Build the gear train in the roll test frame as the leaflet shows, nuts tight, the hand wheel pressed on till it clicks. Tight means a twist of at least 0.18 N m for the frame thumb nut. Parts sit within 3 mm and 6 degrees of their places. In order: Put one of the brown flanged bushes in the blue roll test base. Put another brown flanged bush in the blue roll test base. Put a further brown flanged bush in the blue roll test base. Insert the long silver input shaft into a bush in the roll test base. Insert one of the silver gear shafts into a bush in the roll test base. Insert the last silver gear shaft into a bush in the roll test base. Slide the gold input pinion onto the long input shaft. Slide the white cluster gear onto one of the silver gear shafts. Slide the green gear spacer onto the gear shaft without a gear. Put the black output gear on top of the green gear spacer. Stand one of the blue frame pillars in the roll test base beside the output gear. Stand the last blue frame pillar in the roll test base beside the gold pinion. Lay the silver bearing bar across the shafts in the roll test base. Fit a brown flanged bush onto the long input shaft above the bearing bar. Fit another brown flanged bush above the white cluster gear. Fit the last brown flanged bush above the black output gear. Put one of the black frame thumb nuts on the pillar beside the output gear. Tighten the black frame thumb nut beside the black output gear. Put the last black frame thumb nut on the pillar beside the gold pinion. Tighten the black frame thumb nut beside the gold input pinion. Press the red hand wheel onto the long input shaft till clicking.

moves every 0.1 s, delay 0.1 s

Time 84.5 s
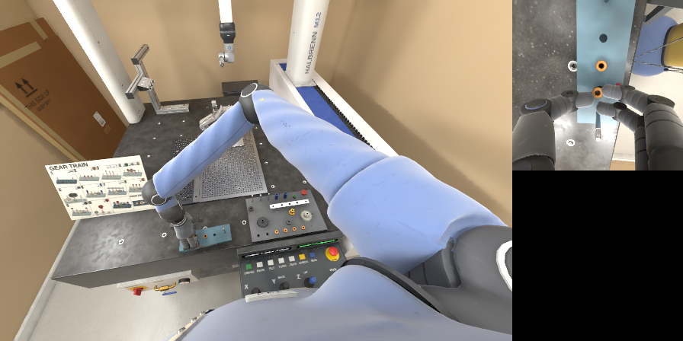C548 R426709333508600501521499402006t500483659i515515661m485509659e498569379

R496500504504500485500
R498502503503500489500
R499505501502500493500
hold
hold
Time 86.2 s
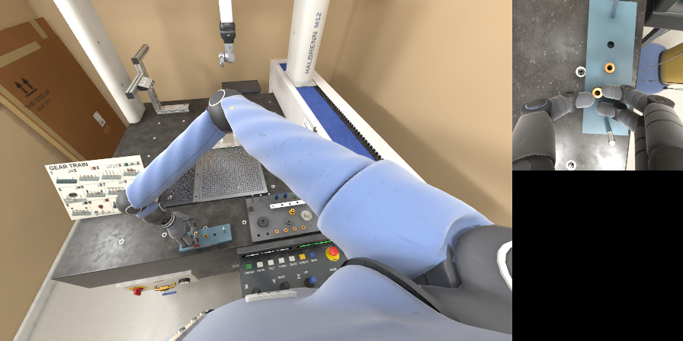C548 R426711336530595507521500402006t500484659i515515661m485509659e479569369

hold
R500499499
hold
hold
hold
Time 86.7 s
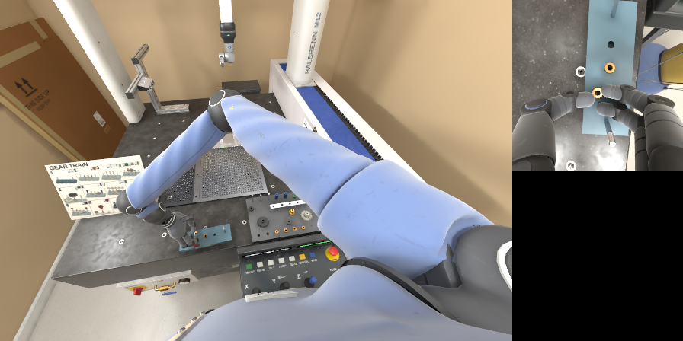C548 R426711336530595507521500402006t500484659i515515661m485509659e479569369

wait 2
Rt500502499i500496498
R500499498t500501499i500498499
Rt500499500i500501500m500501500
Rt500498500i500502500m500502500
Rt500496500i500504500m500504500
Rt500495500i500505500m500505500
Rt500493500i500508500m500512501
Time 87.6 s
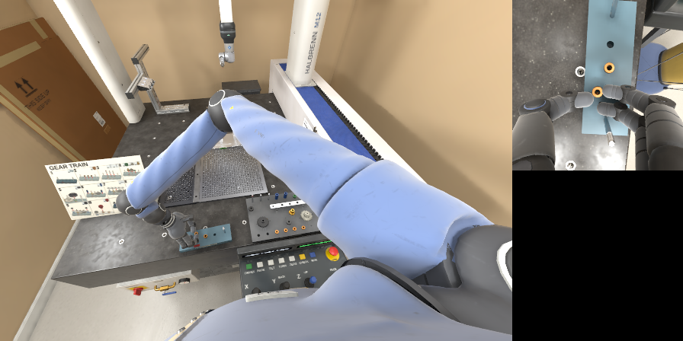C548 R426711336530595507521500402010t500481660i515517661m485511659e479569369

Rt500495499i500505499
hold
Rm500504500
hold
hold
